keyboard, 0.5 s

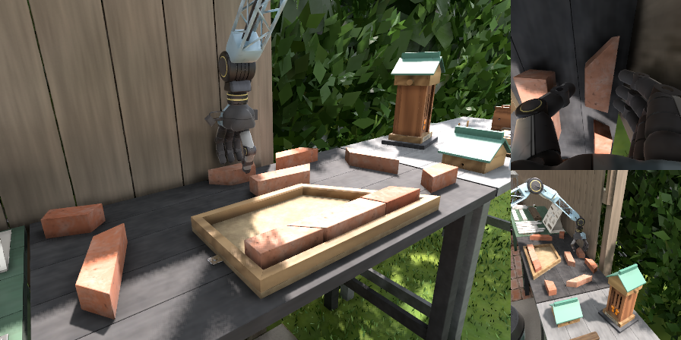R -63 294 951, -4 100 6, -51 -7 86, 74, tips 0 -50 176, 30 47 178, 0 47 178, -30 47 178. Base. Camera 363, -1 33 95, 100 4 0

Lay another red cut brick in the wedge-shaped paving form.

> d6 f15 s11
